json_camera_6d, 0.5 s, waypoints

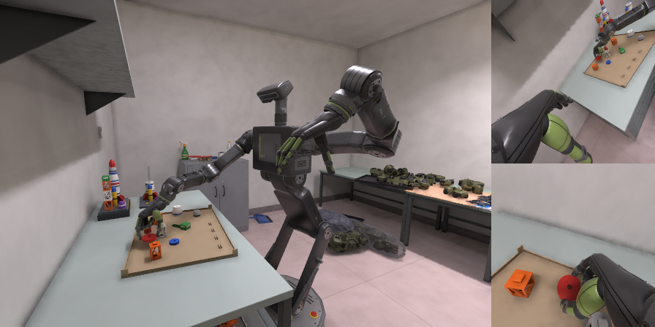R -381 283 882, 12 96 -23, -95 5 -30, 31, tips 15 15 124, 15 78 125, 6 44 66, -10 40 59, -21 40 54. L 144 15 535, -1 99 15, 100 2 -6, 96, tips 15 12 123, 21 -106 124, 4 -106 125, -13 -107 122, -28 -104 102. Base. Camera 459, 0 -99 -15
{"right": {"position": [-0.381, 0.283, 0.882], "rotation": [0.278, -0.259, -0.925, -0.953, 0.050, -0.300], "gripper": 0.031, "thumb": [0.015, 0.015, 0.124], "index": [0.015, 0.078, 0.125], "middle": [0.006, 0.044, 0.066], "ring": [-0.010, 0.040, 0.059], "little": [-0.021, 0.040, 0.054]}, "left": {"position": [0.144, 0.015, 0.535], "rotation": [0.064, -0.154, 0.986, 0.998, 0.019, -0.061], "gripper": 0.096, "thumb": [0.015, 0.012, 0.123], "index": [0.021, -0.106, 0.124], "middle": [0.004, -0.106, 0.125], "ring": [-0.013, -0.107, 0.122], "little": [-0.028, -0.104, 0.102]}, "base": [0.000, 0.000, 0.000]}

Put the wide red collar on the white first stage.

{"right": {"position": [-0.414, 0.203, 0.953], "rotation": [0.077, -0.251, -0.965, -0.996, 0.018, -0.085], "gripper": 0.016, "thumb": [0.016, 0.034, 0.121], "index": [0.017, 0.060, 0.122], "middle": [0.006, 0.045, 0.062], "ring": [-0.010, 0.042, 0.056], "little": [-0.021, 0.041, 0.052]}, "left": {"position": [0.145, 0.015, 0.535], "rotation": [0.063, -0.153, 0.986, 0.998, 0.019, -0.061], "gripper": 0.096, "thumb": [0.015, 0.012, 0.123], "index": [0.021, -0.106, 0.124], "middle": [0.004, -0.106, 0.125], "ring": [-0.013, -0.107, 0.122], "little": [-0.028, -0.104, 0.102]}, "base": [0.000, -0.001, 0.000]}
